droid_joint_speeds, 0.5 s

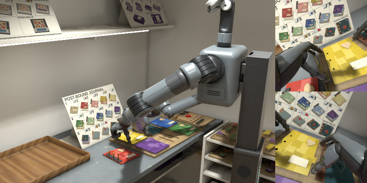R joints 11 43 -53 101 -2 -52 92, 528 -158 35, 8 26 -96, 95 -32 0, 61, tips 17 -7 124, 28 99 125, 6 44 75, -13 41 67. L joints 49 38 -90 87 14 -37 98, 567 12 35, -5 -25 -97, -99 12 2, 62, tips 17 7 123, 28 -99 125, 6 -44 75, -13 -40 67. Torso joints 777. Base. Camera -268 1542 806, 42 -87 -27, -90 -44 3

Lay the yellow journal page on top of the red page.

[0.01, -0.07, -0.02, -0.11, -0.04, 0.05, 0.01, 0.36, 0.000, 0.000, 0.000, 0.000, 0.000, 0.000, 0.000, 0.000, 0.000, 0.000, 0.000, 0.000, -0.04, -0.07, 0.01, -0.09, -0.04, 0.03, 0.00, 0.36, 0.000, 0.000, 0.000, 0.000, 0.000, 0.000, 0.000, 0.000, 0.000, 0.000, 0.000, 0.000, 0.000, 0.000, 0.000, 0.000]
